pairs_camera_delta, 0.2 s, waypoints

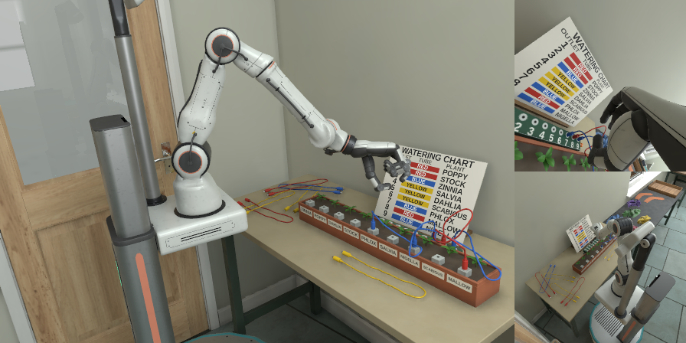R 448 47 1380, 46 88 -9, 88 -46 10, 15, tips 24 41 155, 24 93 157, 9 62 105, -14 57 94, -31 55 84. Base. Camera 1558, -10 -94 -33

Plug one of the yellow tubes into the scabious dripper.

position x=-61 y=-1 z=-11 rotation rx=+3.9 ry=-3.2 rz=-1.2 grip=+1 thumb thumb_x=+0 thumb_y=+0 thumb_z=+0 index index_x=+0 index_y=+0 index_z=+0 middle middle_x=+0 middle_y=+0 middle_z=+0 little little_x=+0 little_y=+0 little_z=+0 | base forward=-1 left=+0 turn_left=+0.0
